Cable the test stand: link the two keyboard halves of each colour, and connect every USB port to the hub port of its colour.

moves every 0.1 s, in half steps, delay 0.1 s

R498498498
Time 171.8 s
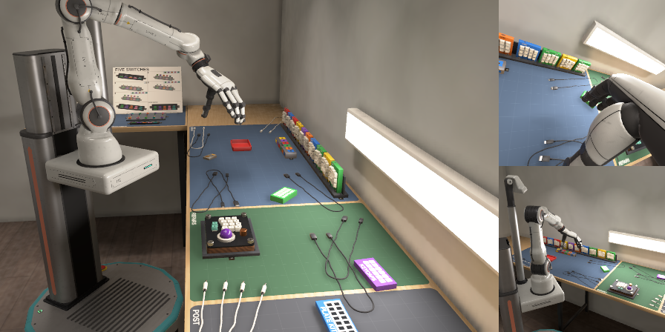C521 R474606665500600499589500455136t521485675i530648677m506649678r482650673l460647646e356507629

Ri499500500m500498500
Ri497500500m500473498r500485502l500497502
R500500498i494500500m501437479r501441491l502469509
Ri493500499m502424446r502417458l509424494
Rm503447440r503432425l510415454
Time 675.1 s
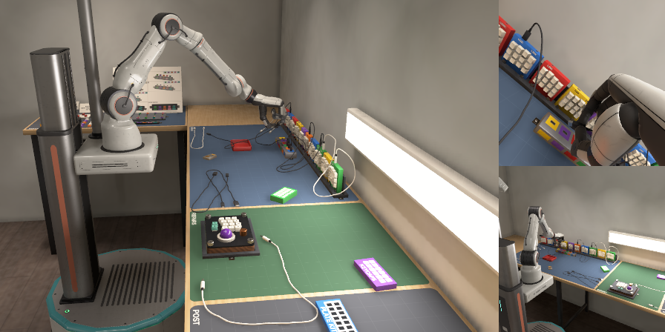C521 R534644760532594494592470523000t524552656i527575656m510564589r486561579l469559572e417526705

R505496489462510499500
R505498489462508499500t506531482i506472479
R505498489462508499500
R507498489462508499500
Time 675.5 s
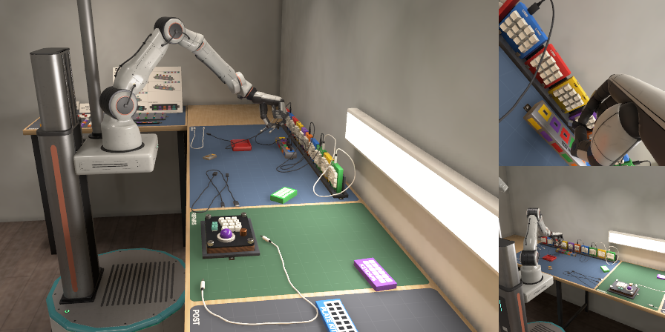C521 R535643756532589467594476525000t524552656i527575656m510564589r486561579l469559572e419531711

R507500489463508496500
R507502489463510496500
R507506491463510496500
R509508491463508496500
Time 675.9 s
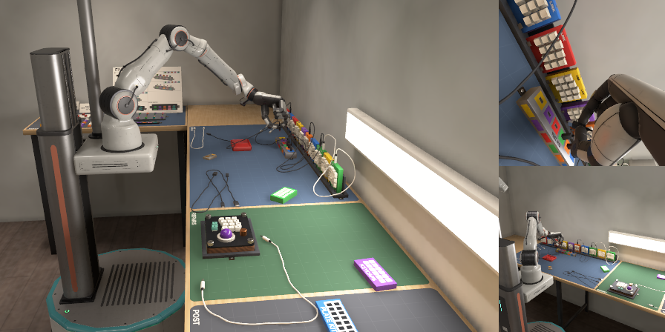C521 R537643753530576442595481524000t524552656i527575656m510564589r486561579l469559572e422539720

R511510491462508499500
R511512491464508498500
R511522491468506498500
R513530492471506497500
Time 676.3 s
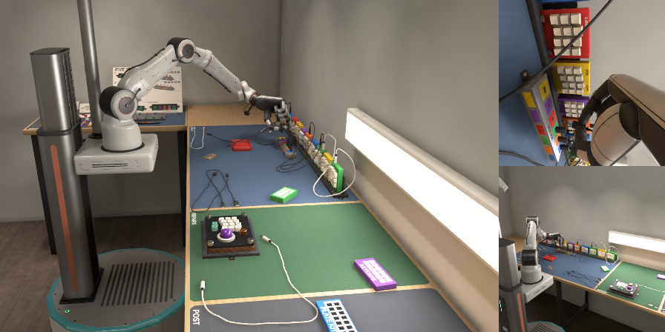C521 R539644750526557422597487522000t524552656i527575656m510564589r486561579l469559572e427553728

R513532494482504498500
R510528497
R505514495500498498500
hold
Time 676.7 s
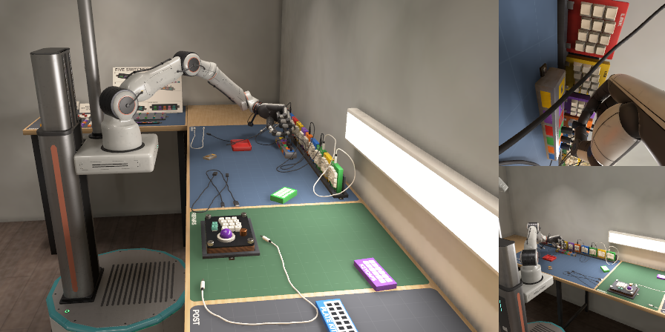C521 R542651749523545414597489521000t524552656i527575656m510564589r486561579l469559572e431566732

R498498498
hold
hold
R502504500498500500500
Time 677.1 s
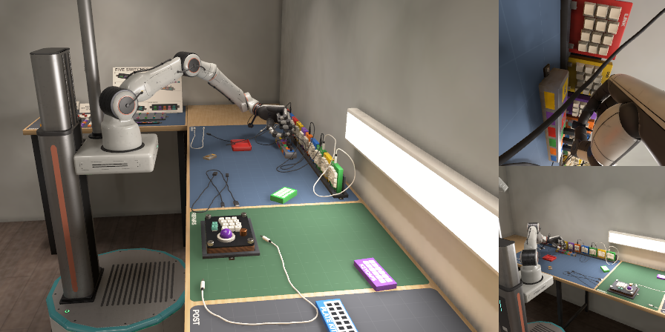C521 R542651749524545414597488521000t524552656i527575656m510564589r486561579l469559572e431566732

R506510499498500502500
R504512500498500502500
R502508498
R500504498500500500500
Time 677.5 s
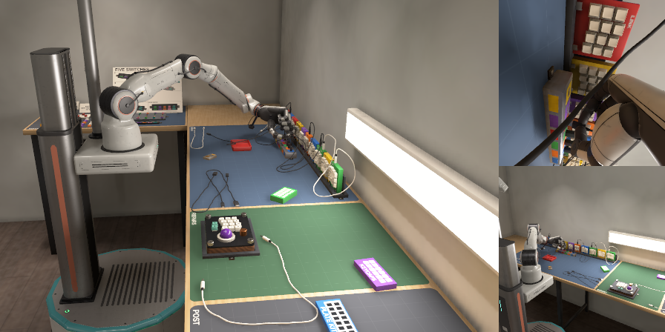C521 R543653749524544413597490521000t524552656i527575656m510564589r486561579l469559572e432569733

Rt507531483i507472478
R500500496
hold
R500498496500504500500
